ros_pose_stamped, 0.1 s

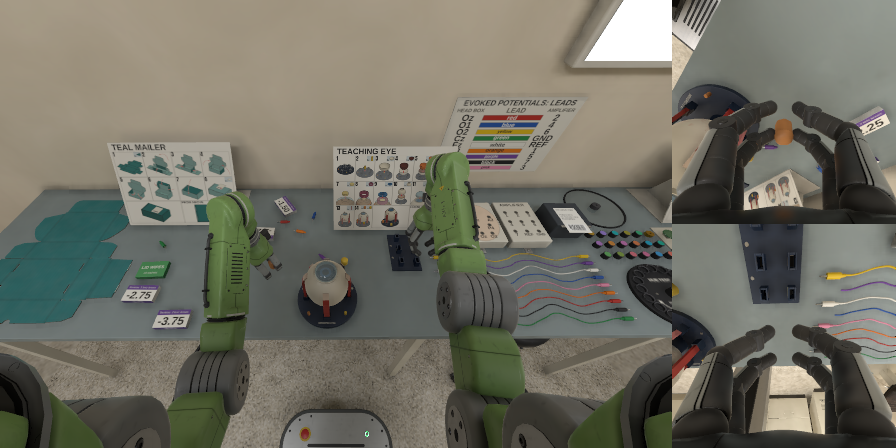R 551 -254 147, -15 0 -99, 1 -100 0, 18, tips 19 -17 147, 18 17 147, -18 17 146, -18 -17 146. L 502 197 124, 9 -9 -99, 70 71 0, 15, tips 18 16 146, 18 -16 147, -18 -17 147, -18 17 147. Base. Head 0 50. Camera 111 0 780, 64 0 -77, 0 -100 0
right_pose: {position: {x: 0.5508, y: -0.2536, z: 0.1474}, orientation: {x: 0.997, y: 0.003, z: -0.077, w: 0.002}}
right_gripper: {position: 0.0180}
right_thumb: {thumb_x: 0.0186, thumb_y: -0.0170, thumb_z: 0.1466}
right_index: {index_x: 0.0184, index_y: 0.0171, index_z: 0.1466}
right_middle: {middle_x: -0.0184, middle_y: 0.0173, middle_z: 0.1462}
right_ring: {ring_x: -0.0184, ring_y: -0.0171, ring_z: 0.1463}
left_pose: {position: {x: 0.5019, y: 0.1973, z: 0.1239}, orientation: {x: 0.380, y: 0.923, z: -0.023, w: 0.057}}
left_gripper: {position: 0.0154}
left_thumb: {thumb_x: 0.0184, thumb_y: 0.0159, thumb_z: 0.1463}
left_index: {index_x: 0.0184, index_y: -0.0155, index_z: 0.1467}
left_middle: {middle_x: -0.0184, middle_y: -0.0168, middle_z: 0.1467}
left_ring: {ring_x: -0.0184, ring_y: 0.0172, ring_z: 0.1470}
base: {forward: 0.0000, left: 0.0000, turn_left: 0.000}
head: {pan: 0.001, tilt: 0.873}

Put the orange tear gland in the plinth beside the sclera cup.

right_pose: {position: {x: 0.5513, y: -0.2536, z: 0.1470}, orientation: {x: 0.997, y: 0.003, z: -0.077, w: 0.002}}
right_index: {index_x: 0.0184, index_y: 0.0170, index_z: 0.1466}
right_middle: {middle_x: -0.0184, middle_y: 0.0176, middle_z: 0.1462}
right_ring: {ring_x: -0.0184, ring_y: -0.0178, ring_z: 0.1463}
left_pose: {position: {x: 0.4850, y: 0.1852, z: 0.1112}, orientation: {x: 0.380, y: 0.923, z: -0.023, w: 0.056}}
left_gripper: {position: 0.0157}
left_thumb: {thumb_x: 0.0184, thumb_y: 0.0160, thumb_z: 0.1464}
left_index: {index_x: 0.0184, index_y: -0.0158, index_z: 0.1468}
left_middle: {middle_x: -0.0184, middle_y: -0.0008, middle_z: 0.1407}
left_ring: {ring_x: -0.0184, ring_y: 0.0002, ring_z: 0.1400}
base: {forward: -0.0002, left: 0.0000, turn_left: 0.000}
head: {pan: -0.002, tilt: 0.873}
